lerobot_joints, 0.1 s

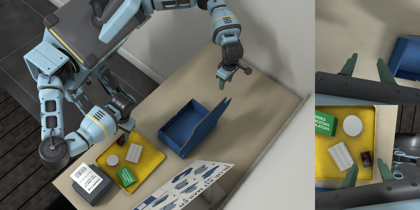R joints 114 49 -94 135 -99 96 -12, 362 -213 69, 3 -17 -99, -99 -15 0, 49. L joints 136 38 -110 84 101 -79 37, 601 251 151, 9 0 -100, -10 -99 -1, 50. Torso joints 385. Base. Camera 822 -627 1330, -29 43 -86, 80 60 3
{"right_j1.pos": 114.5, "right_j2.pos": 48.7, "right_j3.pos": -94.3, "right_j4.pos": 135.2, "right_j5.pos": -99.3, "right_j6.pos": 96.4, "right_j7.pos": -11.8, "right_grip.pos": 44, "left_j1.pos": 135.8, "left_j2.pos": 38.3, "left_j3.pos": -109.6, "left_j4.pos": 83.9, "left_j5.pos": 101.0, "left_j6.pos": -79.2, "left_j7.pos": 37.0, "left_grip.pos": 46, "t1.pos": 384.7, "forward.pos": 0.0, "left.pos": 0.0, "turn_left.pos": 0.0}

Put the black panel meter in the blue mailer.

{"right_j1.pos": 111.1, "right_j2.pos": 48.5, "right_j3.pos": -96.5, "right_j4.pos": 134.2, "right_j5.pos": -104.3, "right_j6.pos": 94.4, "right_j7.pos": -12.2, "right_grip.pos": 44, "left_j1.pos": 135.8, "left_j2.pos": 38.3, "left_j3.pos": -109.7, "left_j4.pos": 83.9, "left_j5.pos": 101.0, "left_j6.pos": -79.2, "left_j7.pos": 37.0, "left_grip.pos": 46, "t1.pos": 384.7, "forward.pos": 0.0, "left.pos": 0.0, "turn_left.pos": 0.0}
